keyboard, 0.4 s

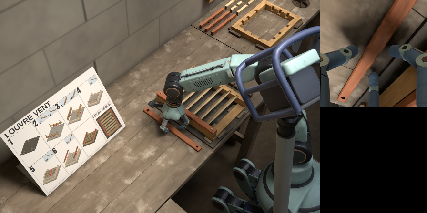R 52 1239 883, 0 100 0, 68 1 73, 55, tips 0 -36 147, 31 18 147, -30 18 147. Base. Camera 1260, 0 78 62, 100 0 0

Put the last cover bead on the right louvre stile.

> f6 x3 thumb 0 4 1 index -2 -2 0 middle 3 -2 0
